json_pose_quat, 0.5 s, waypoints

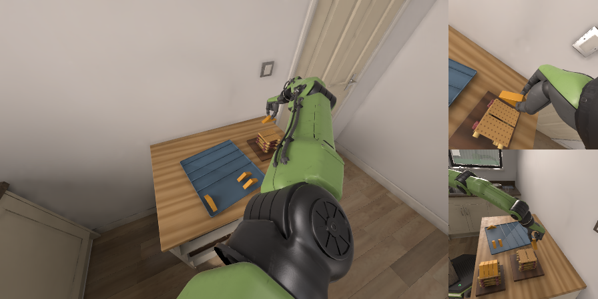R 337 -792 220, -2 2 -100, 88 -47 -3, 8, tips 16 30 125, 16 61 126, 7 45 64, -10 42 58. Base. Head -52 46. Camera 99 -64 696, 43 -55 -72, -79 -61 0
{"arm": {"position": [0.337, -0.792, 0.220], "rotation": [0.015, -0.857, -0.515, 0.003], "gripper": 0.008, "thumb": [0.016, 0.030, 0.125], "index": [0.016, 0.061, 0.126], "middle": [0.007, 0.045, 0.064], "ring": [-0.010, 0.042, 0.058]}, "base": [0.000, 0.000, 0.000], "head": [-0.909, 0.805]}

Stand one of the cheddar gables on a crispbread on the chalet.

{"arm": {"position": [0.337, -0.792, 0.170], "rotation": [0.016, -0.857, -0.516, 0.002], "gripper": 0.000, "thumb": [0.016, 0.039, 0.122], "index": [0.017, 0.053, 0.124]}}
